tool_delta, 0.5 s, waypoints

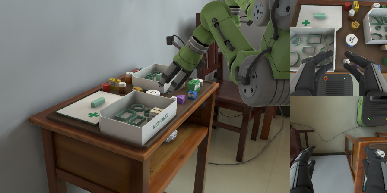R 379 274 1285, 0 100 0, -49 0 -87, 126, tips 18 -74 147, 18 74 147, -18 74 147, -18 -74 147. L 84 308 869, -44 86 25, 49 0 87, 27, tips 18 22 146, 18 -21 146, -18 -22 146, -18 22 146. Base. Camera 405, 1 37 93, 100 -2 0

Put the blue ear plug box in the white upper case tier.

R500500500i500500500m500500500 L475637518500499501505t500502501i500497501m500498501r500502501 B500500500
